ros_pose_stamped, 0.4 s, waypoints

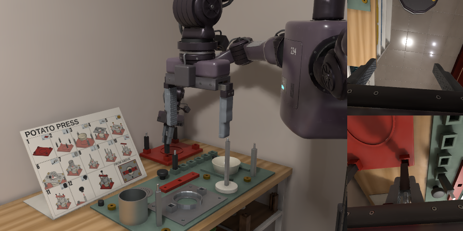R 484 -543 108, 18 20 -96, -75 66 0, 15. L 377 278 423, 0 0 -100, -78 62 0, 110. Base. Camera 393 926 615, 4 -96 -26, -100 -4 -1
right_pose: {position: {x: 0.4837, y: -0.5433, z: 0.1076}, orientation: {x: -0.411, y: 0.902, z: 0.053, w: 0.122}}
right_gripper: {position: 0.0152}
left_pose: {position: {x: 0.3771, y: 0.2777, z: 0.4228}, orientation: {x: -0.434, y: 0.901, z: 0.000, w: 0.001}}
left_gripper: {position: 0.1100}
base: {forward: 0.0000, left: 0.0000, turn_left: 0.000}

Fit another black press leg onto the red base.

right_pose: {position: {x: 0.4831, y: -0.5435, z: 0.1040}, orientation: {x: -0.412, y: 0.902, z: 0.054, w: 0.121}}
right_gripper: {position: 0.0002}
left_pose: {position: {x: 0.3773, y: 0.2776, z: 0.4228}, orientation: {x: -0.434, y: 0.901, z: 0.000, w: 0.000}}
base: {forward: 0.0000, left: 0.0001, turn_left: 0.000}
